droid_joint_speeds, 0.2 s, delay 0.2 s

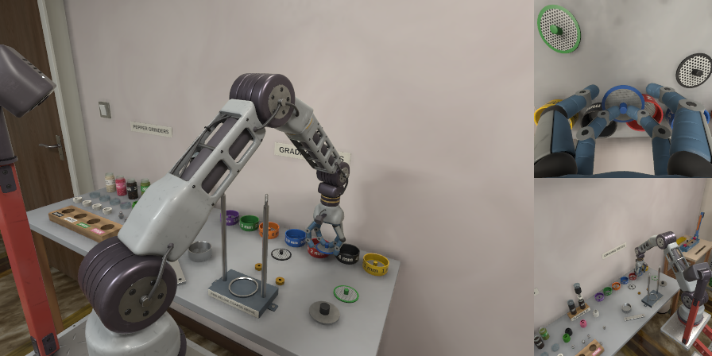R joints 15 42 90 0 48 -104, 870 -161 77, 0 0 -100, 2 100 0, 65, tips 18 -41 147, 18 41 146, -18 12 147, -18 -12 147. Torso joints 430. Base. Camera 6 -414 599, 83 46 -32, 49 -87 3

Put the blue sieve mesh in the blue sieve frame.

[-0.33, 0.12, -0.24, 0.04, 0.10, 0.38, 0.48, 0.000, 0.000, 0.000, 0.000, 0.000, 0.000, 0.000, 0.000, 0.000, 0.000, 0.000, 0.000, 0.000, 0.000, 0.000, 0.00]
